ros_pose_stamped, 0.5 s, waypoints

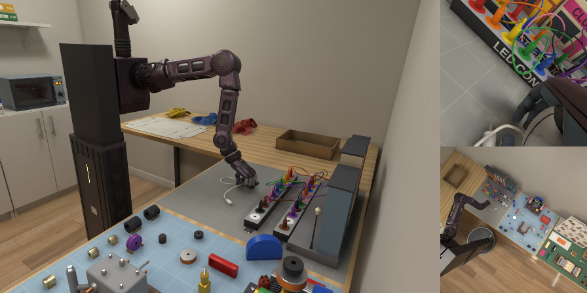R 138 -584 5, 0 0 -100, 16 -99 0, 9, tips 15 24 91, 15 54 91, 6 37 62, -8 34 55, -18 33 50. Base. Camera -612 -1045 490, 74 58 -35, 63 -78 3
pose: {position: {x: 0.1378, y: -0.5844, z: 0.0052}, orientation: {x: -0.997, y: -0.078, z: -0.002, w: 0.000}}
gripper: {position: 0.0086}
thumb: {thumb_x: 0.0148, thumb_y: 0.0243, thumb_z: 0.0910}
index: {index_x: 0.0147, index_y: 0.0542, index_z: 0.0914}
middle: {middle_x: 0.0056, middle_y: 0.0368, middle_z: 0.0621}
ring: {ring_x: -0.0080, ring_y: 0.0342, ring_z: 0.0555}
little: {little_x: -0.0177, little_y: 0.0328, little_z: 0.0500}
base: {forward: 0.0000, left: 0.0000, turn_left: 0.000}

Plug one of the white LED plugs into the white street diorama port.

pose: {position: {x: 0.0954, y: -0.5974, z: 0.1052}, orientation: {x: -0.992, y: -0.087, z: 0.022, w: -0.084}}
thumb: {thumb_x: 0.0149, thumb_y: 0.0244, thumb_z: 0.0910}
index: {index_x: 0.0147, index_y: 0.0539, index_z: 0.0913}
middle: {middle_x: 0.0056, middle_y: 0.0363, middle_z: 0.0617}
little: {little_x: -0.0178, little_y: 0.0332, little_z: 0.0496}
base: {forward: 0.0000, left: -0.0001, turn_left: 0.000}
